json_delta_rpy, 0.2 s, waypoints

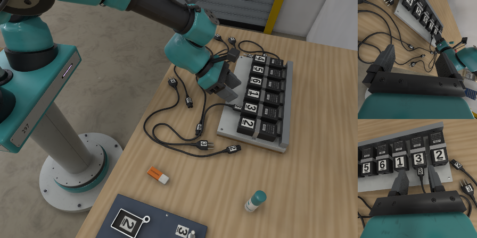R 793 8 112, 81 -12 -58, -15 -99 -1, 46. L 627 280 236, 71 -36 -60, 6 -83 56, 94. Camera 717 -462 580, -10 58 -81, 98 18 0

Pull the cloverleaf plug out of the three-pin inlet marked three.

{"right": {"position": {"x": 9.2, "y": -2.7, "z": -17.9}}}
